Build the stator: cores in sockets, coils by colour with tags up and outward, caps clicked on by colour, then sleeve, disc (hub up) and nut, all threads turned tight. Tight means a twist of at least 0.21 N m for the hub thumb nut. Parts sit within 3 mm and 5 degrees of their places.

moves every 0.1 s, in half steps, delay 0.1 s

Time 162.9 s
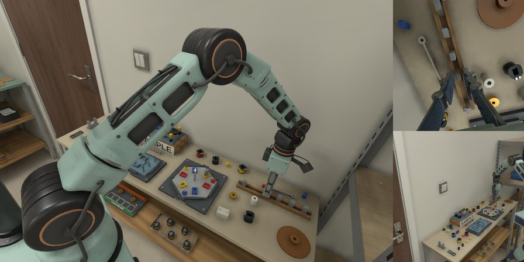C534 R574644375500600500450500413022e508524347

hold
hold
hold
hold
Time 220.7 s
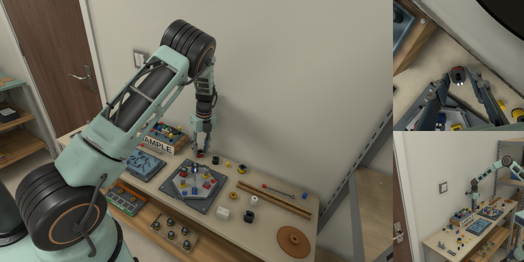C534 R514647431500600501591499542042e497526362

hold
R500500500
hold
hold
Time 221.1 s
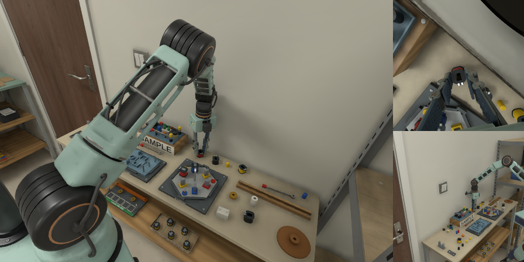C534 R514647431500600501591499542029e497525362

hold
R500500500500500500493
R500500500500500500504
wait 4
R500482500e504494488
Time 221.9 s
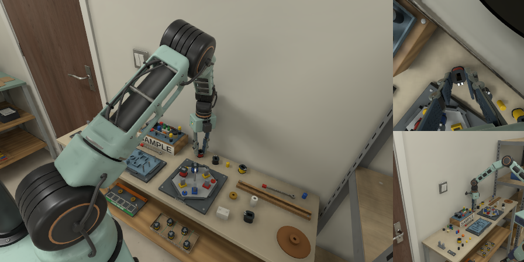C534 R514647431500600501591499542029e497526362

R501462494500498500500
R504432472500492500500
R505416446500482500500
R510420412500470500500
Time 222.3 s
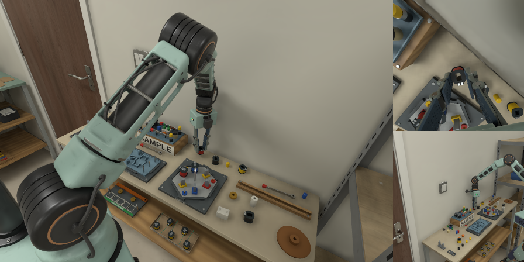C534 R514639429501600501590499544029e496521357

R511440384500460502500
R513466371498456502500
R514490367498454502500
R512512381498458502500
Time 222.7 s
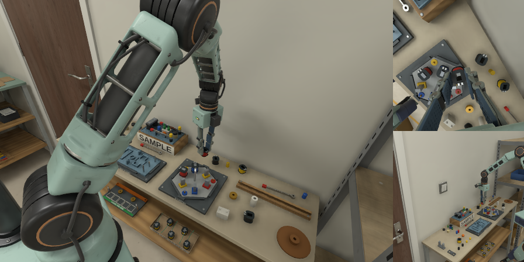C534 R516626409501600502577498563029e494505336

R510524396498464502500
R505528432498476500500
R503526462498488500500
R502516486498496500500
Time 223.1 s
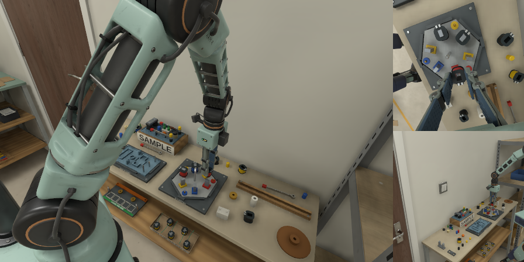C534 R518630384501600502554498584029e493500323

hold
hold
hold
R500502502
R500506500
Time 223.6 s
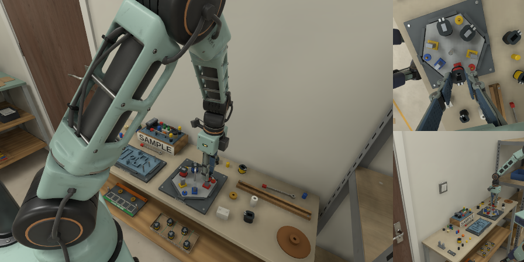C534 R519632382501600501553499585029e494501323

R500508500
R500508500
R500510500
R500510500
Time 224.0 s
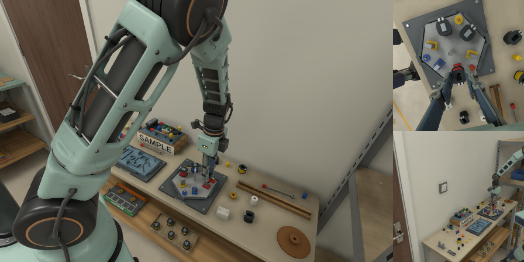C534 R519634382501600501553499585029e494502324

R500510500
R500510500
R500510500
R500510500
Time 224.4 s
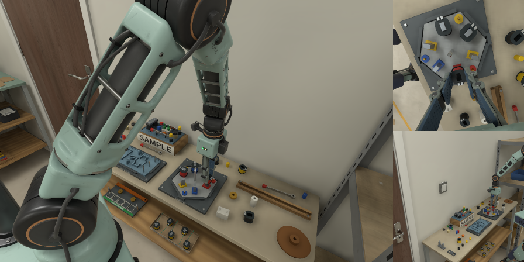C534 R519636382501600501553499585029e496503325

R500510500
R500510500
R500510500
R500510500
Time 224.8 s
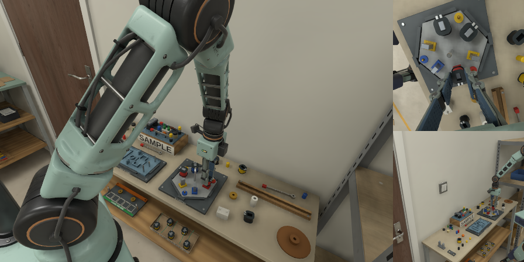C534 R519638382501600501553499585029e497504326

R500510500
R500508500
R500506500
R500504500
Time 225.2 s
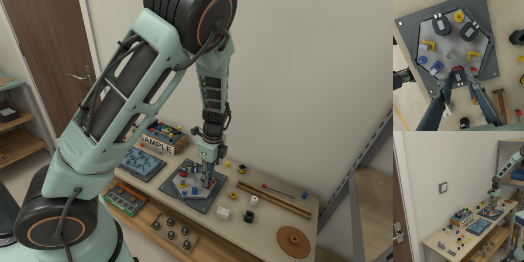C534 R519640382501600501553499585029e498505327

R500502500498500500510
R500500500498500500509
R500500500
hold
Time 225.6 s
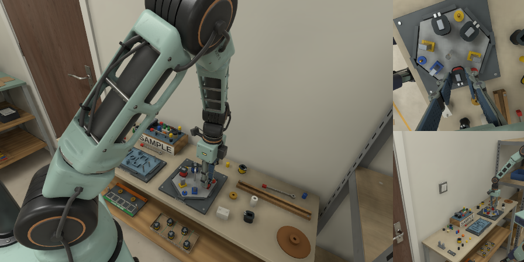C534 R519641382501600500553500585036e498505328

hold
hold
R500482500
R500464500
R502454500
